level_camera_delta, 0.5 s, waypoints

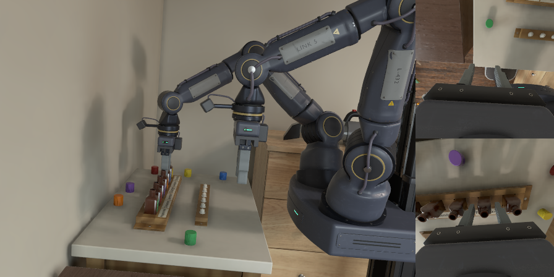R -108 323 1179, 0 100 0, 3 0 100, 46. L 91 210 796, 0 100 0, 3 0 100, 46. Base. Camera 383, 1 17 99, 100 -8 0

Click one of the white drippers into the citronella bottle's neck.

R543456505500500500480 L500500499500499500500 B500500500
